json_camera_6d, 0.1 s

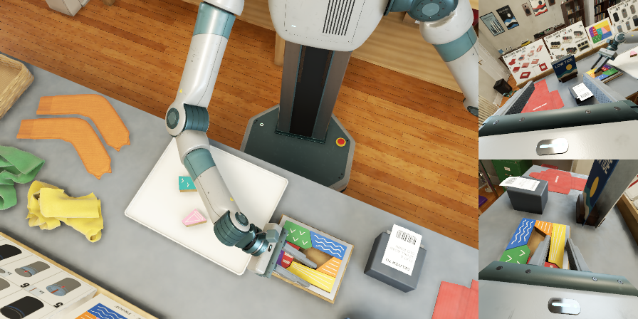R 181 304 1035, 77 54 34, -41 83 -38, 42. L 585 40 810, -56 83 0, -73 -49 48, 128. Base. Camera 1115, -4 -43 -90
{"right": {"position": [0.181, 0.304, 1.035], "rotation": [0.490, -0.154, -0.858, -0.406, 0.831, -0.381], "gripper": 0.042}, "left": {"position": [0.585, 0.040, 0.810], "rotation": [-0.394, -0.268, -0.879, -0.731, -0.488, 0.476], "gripper": 0.128}, "base": [0.000, 0.000, 0.000]}

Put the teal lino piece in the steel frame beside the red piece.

{"right": {"position": [0.181, 0.303, 1.032], "rotation": [0.489, -0.154, -0.858, -0.406, 0.831, -0.380], "gripper": 0.042}, "left": {"position": [0.585, 0.041, 0.811], "rotation": [-0.395, -0.268, -0.879, -0.731, -0.488, 0.477], "gripper": 0.128}, "base": [0.000, 0.000, 0.000]}
